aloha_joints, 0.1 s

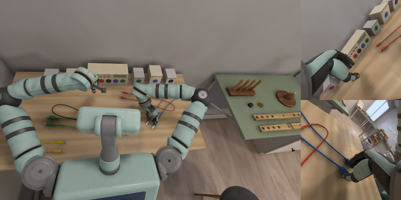R joints 132 70 -101 122 -107 134 -24, 421 -227 830, -1 0 -100, -67 -74 0, 26, tips 13 20 105, 18 59 106, 3 58 105. L joints 118 58 -55 117 118 -120 114, 530 63 959, 0 0 -100, -98 17 0, 25, tips 13 -20 105, 18 -59 105, 4 -58 105. Torso joints 68. Base. Camera 3 -2 1653, 53 -24 -81, -15 -97 19
[2.068, 1.018, -0.965, 2.043, 2.067, -2.089, 1.994, 0.32, 0.013, -0.020, 0.105, 0.018, -0.059, 0.105, 0.004, -0.058, 0.105, 2.304, 1.217, -1.769, 2.136, -1.866, 2.339, -0.417, 0.32, 0.013, 0.020, 0.105, 0.018, 0.059, 0.106, 0.003, 0.058, 0.105, 0.068, 0.000, 0.000, 0.000]

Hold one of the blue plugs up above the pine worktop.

[2.068, 1.018, -0.965, 2.043, 2.067, -2.089, 1.994, 0.31, 0.013, -0.020, 0.105, 0.018, -0.058, 0.106, 0.004, -0.058, 0.105, 2.260, 1.210, -1.764, 2.144, -1.875, 2.300, -0.380, 0.32, 0.013, 0.020, 0.105, 0.018, 0.058, 0.106, 0.004, 0.058, 0.105, 0.068, 0.000, 0.000, 0.000]
